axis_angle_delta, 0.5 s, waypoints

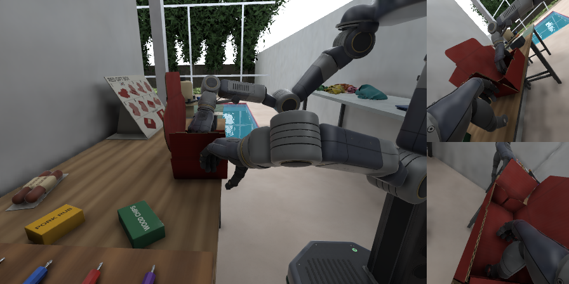R 598 -39 797, 1 -1 -100, 20 98 -1, 70, tips 15 4 124, 21 89 125, 5 90 125, -13 90 122, -27 90 109. L 531 204 830, 29 -31 -90, -48 77 -42, 48, tips 15 -20 125, 21 -92 126, 4 -74 126, -13 -75 122, -27 -77 109. Base. Camera 521 658 1064, 7 -95 -32, -100 -7 -1

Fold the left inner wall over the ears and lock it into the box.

right position: -0.4 -0.1 -1.1; rotation: -0.80 0.59 0.10 2.0; gripper: 7.4; thumb: 0.0 0.0 0.0; index: 0.0 0.1 0.1; middle: 0.0 0.6 0.2; ring: 0.0 0.0 0.0; little: 0.0 0.2 0.0
left position: 3.3 -1.2 2.1; rotation: -0.24 -0.49 -0.84 18.9; gripper: 3.4; thumb: 0.0 -0.9 -0.2; index: 0.0 1.2 -0.1; middle: 0.0 0.3 -0.1; ring: 0.0 0.0 0.0
base: 0.0 0.0 0.0
